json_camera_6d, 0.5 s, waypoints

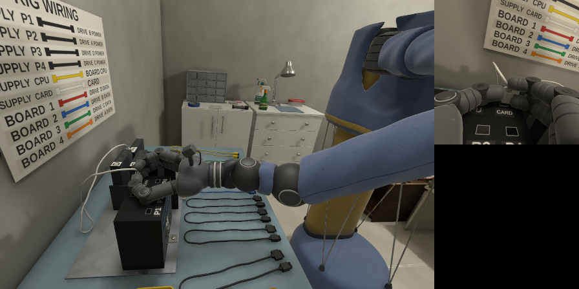R -194 71 455, -100 1 6, 5 -59 81, 3, tips 0 -13 157, 15 10 160, -15 16 160. Base. Camera 1231, 7 -91 -41
{"arm": {"position": [-0.194, 0.071, 0.455], "rotation": [-0.045, -0.810, -0.585, 0.045, -0.587, 0.809], "gripper": 0.003, "thumb": [0.000, -0.013, 0.157], "index": [0.015, 0.010, 0.160], "middle": [-0.015, 0.016, 0.160]}, "base": [0.000, 0.000, 0.000]}

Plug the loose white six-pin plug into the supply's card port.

{"arm": {"position": [-0.194, 0.075, 0.457], "rotation": [-0.046, -0.810, -0.585, 0.044, -0.587, 0.809], "gripper": 0.000, "thumb": [0.000, -0.003, 0.151], "index": [0.015, 0.001, 0.155], "middle": [-0.015, 0.003, 0.155]}, "base": [0.000, 0.000, 0.000]}
